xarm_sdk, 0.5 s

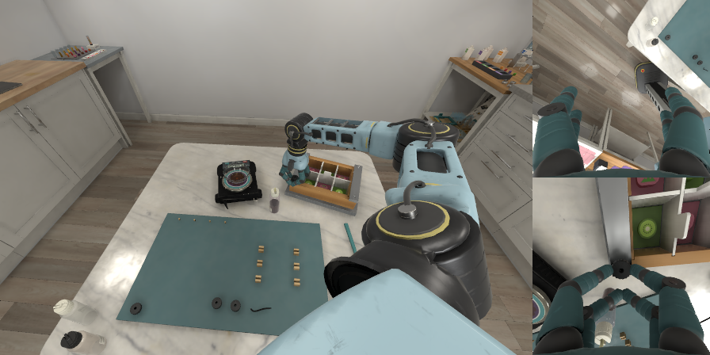R 436 -492 93, 0 0 -100, -94 -34 0, 19, tips 19 -17 130, 19 18 131, -19 7 127, -19 -4 127. L 359 370 475, 0 0 -100, -19 -98 0, 112, tips 19 66 131, 19 -66 131, -19 -66 131, -19 66 131. Base. Head -43 46. Camera 112 -55 653, 51 -48 -71, -68 -73 0
right.set_servo_cartesian([436.4, -492.2, 93.4, 179.8, 0.1, -70.2])
right.set_gripper_position(144)
right.move_thumb(18.7, -17.2, 130.2)
right.move_index(18.6, 17.9, 131.0)
right.move_middle(-18.6, 6.9, 127.3)
right.move_ring(-18.6, -4.0, 126.8)
left.set_servo_cartesian([359.2, 370.4, 474.8, -179.9, 0.0, -10.9])
left.set_gripper_position(850)
left.move_thumb(18.6, 66.1, 131.0)
left.move_index(18.6, -66.1, 131.0)
left.move_middle(-18.6, -66.1, 131.1)
left.move_ring(-18.6, 66.1, 131.0)
base.move(0.0, 0.0, 0.0)
head.move(-43.0, 45.5)

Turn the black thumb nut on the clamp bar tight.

right.set_servo_cartesian([457.8, -499.3, 92.7, 180.2, -0.2, -143.6])
right.set_gripper_position(31)
right.move_thumb(18.8, -1.2, 124.3)
right.move_index(18.6, -8.2, 119.0)
right.move_middle(-18.6, -5.1, 121.3)
right.move_ring(-18.6, 8.0, 120.8)
left.set_servo_cartesian([358.8, 370.1, 475.0, -179.9, -0.1, -10.9])
base.move(-0.1, 0.1, 0.0)
